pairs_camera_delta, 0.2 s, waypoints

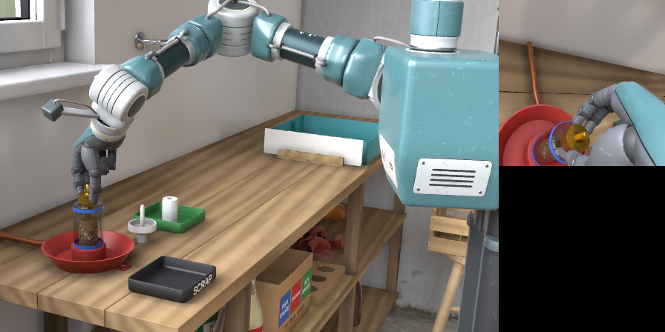R -282 48 1285, -5 97 25, -49 -24 84, 26, tips 14 28 124, 24 70 125, 6 68 125, -10 40 59, -21 39 53. Base. Camera 502, 4 -97 -25

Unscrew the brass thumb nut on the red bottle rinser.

position x=-1 y=+0 z=-1 rotation rx=+1.1 ry=-26.6 rz=-6.8 grip=-15 thumb thumb_x=+3 thumb_y=+14 thumb_z=-4 index index_x=-2 index_y=-9 index_z=-2 middle middle_x=+0 middle_y=-7 middle_z=-2 ring ring_x=+0 ring_y=+1 ring_z=-1 little little_x=+0 little_y=+1 little_z=-1 | base forward=+0 left=+0 turn_left=+0.0
